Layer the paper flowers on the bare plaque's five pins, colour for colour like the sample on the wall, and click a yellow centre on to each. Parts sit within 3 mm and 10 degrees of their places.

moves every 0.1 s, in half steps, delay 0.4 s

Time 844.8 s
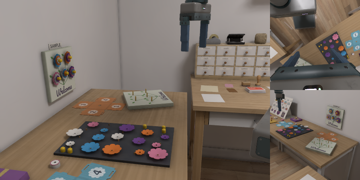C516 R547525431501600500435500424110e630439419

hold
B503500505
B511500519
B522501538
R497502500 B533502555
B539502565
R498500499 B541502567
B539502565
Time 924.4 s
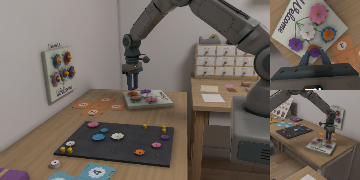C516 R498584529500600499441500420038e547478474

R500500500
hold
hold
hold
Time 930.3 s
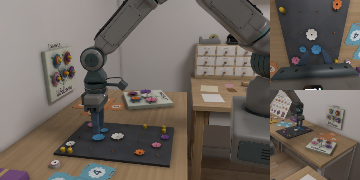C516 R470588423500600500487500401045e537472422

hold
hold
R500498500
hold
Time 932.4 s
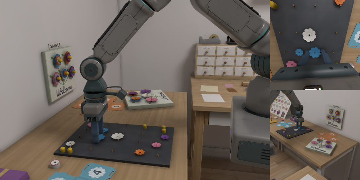C516 R470594423500600500487500401039e535476422

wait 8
R502496501
R502492501
R500484500
R502478501
R508468515500504500500
R517462536500510500500
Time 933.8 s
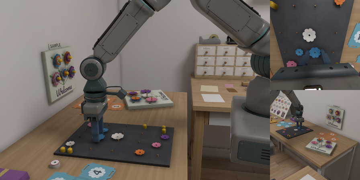C516 R470593423500600500487500401039e535475422

R528462566500516500500
R540468589500518500500
R548476604500518500500
R550482608500518500500
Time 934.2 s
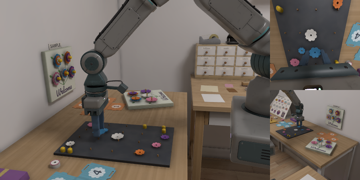C516 R471587426500600500484500401039e538471423

R550488608500516500500
R550490608500516500500
R551492609500516497500
R551494609501516498500
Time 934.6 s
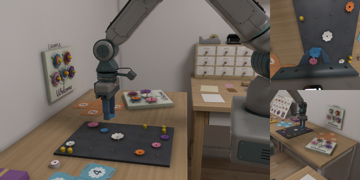C516 R480582445500600500472500404039e545464432

R550496608500514500500
R550498608500514500500
R550498611500514500500
R548500610501514498500
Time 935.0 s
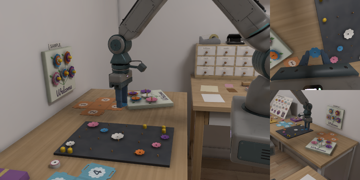C516 R490580468500600500461500408039e549461442

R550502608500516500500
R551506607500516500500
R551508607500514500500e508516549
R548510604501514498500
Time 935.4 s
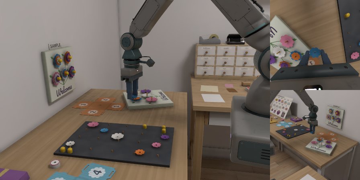C516 R500580490500600500452500412039e553461453

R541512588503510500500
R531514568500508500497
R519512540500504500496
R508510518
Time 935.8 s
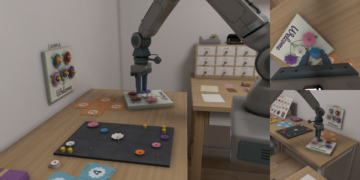C516 R510582512500600500443500418039e555464463

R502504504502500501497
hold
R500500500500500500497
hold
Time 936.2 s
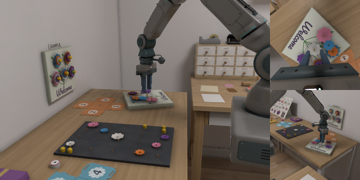C516 R515584521500600500440500420035e555467469

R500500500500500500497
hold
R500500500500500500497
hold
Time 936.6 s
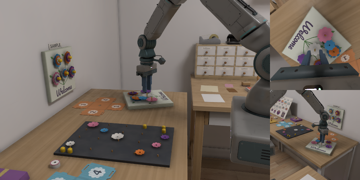C516 R515584521500600500440500420029e555467469

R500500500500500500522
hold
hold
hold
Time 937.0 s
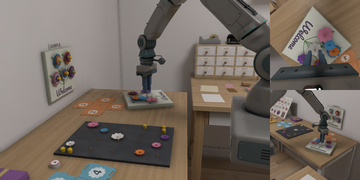C516 R515584521500600500440500420023e555467470

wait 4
R498500496500496500500
R496498489502490501500
R493498484502478501500
R493498481504470501500
R491498479504464501500
